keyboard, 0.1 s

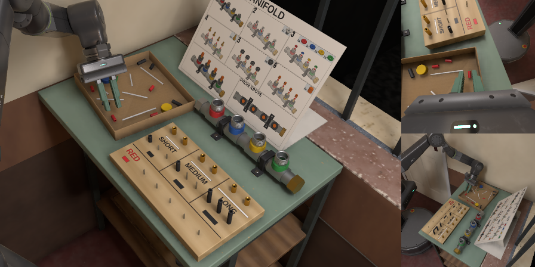R -175 806 872, 27 84 -47, -88 1 -48, 19. Base. Camera 855, 5 72 70, 100 -7 0

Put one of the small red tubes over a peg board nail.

> f4 s1
